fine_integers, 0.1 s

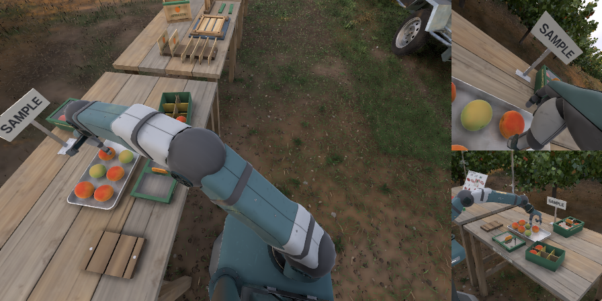R 265 703 73, 0 0 -100, 30 95 0, 42, tips 15 7 125, 15 86 125, 6 43 74. Base. Camera 8 185 594, 53 9 -84, 17 -98 0
26524,70331,7307,-4792,-31031,46,4226,1521,716,12455,1474,8575,12529,611,4309,7367,0,0,0

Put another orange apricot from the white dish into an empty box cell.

26499,70247,6213,-4814,-31041,52,3643,1521,1107,12455,1474,8086,12529,613,4314,7344,4,0,0
